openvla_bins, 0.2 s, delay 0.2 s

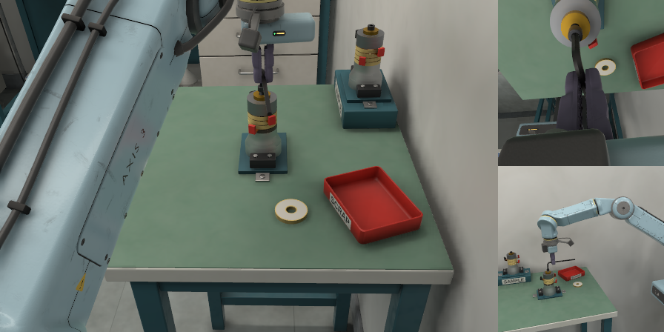R 20 -142 749, 4 83 55, 100 -6 2, 5. Camera 504, -4 -80 -60

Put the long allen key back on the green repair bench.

127 127 127 128 128 128 5
